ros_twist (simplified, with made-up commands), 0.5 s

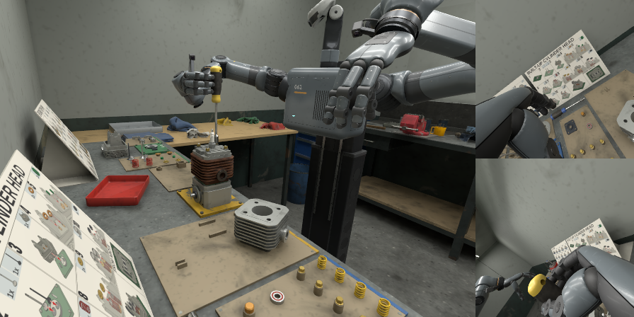R 518 -80 370, -38 92 0, 92 38 -2, 25, tips 17 24 123, 25 65 125, 6 66 125, -14 64 121. L 539 371 326, 0 0 -100, -100 0 0, 96, tips 17 13 122, 29 -106 123, 6 -107 125, -18 -107 121. Base. Camera 976 585 379, -62 -73 -29, -77 64 4

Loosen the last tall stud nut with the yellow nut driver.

right_twist: {linear: {x: 0.005, y: 0.005, z: -0.002}, angular: {x: 0.01, y: 0.00, z: 0.78}}
right_gripper: {position: 0.010}
right_thumb: {thumb_x: 0.000, thumb_y: 0.000, thumb_z: 0.000}
right_index: {index_x: 0.000, index_y: 0.000, index_z: 0.000}
right_middle: {middle_x: 0.000, middle_y: 0.000, middle_z: 0.000}
right_ring: {ring_x: 0.000, ring_y: 0.000, ring_z: 0.000}
left_twist: {linear: {x: 0.000, y: 0.000, z: 0.000}, angular: {x: 0.00, y: 0.00, z: 0.00}}
left_gripper: {position: 0.096}
left_thumb: {thumb_x: 0.000, thumb_y: 0.000, thumb_z: 0.000}
left_index: {index_x: 0.000, index_y: 0.000, index_z: 0.000}
left_middle: {middle_x: 0.000, middle_y: 0.000, middle_z: 0.000}
left_ring: {ring_x: 0.000, ring_y: 0.000, ring_z: 0.000}
cmd_vel: {linear: {x: 0.000, y: 0.000}, angular: {z: 0.000}}
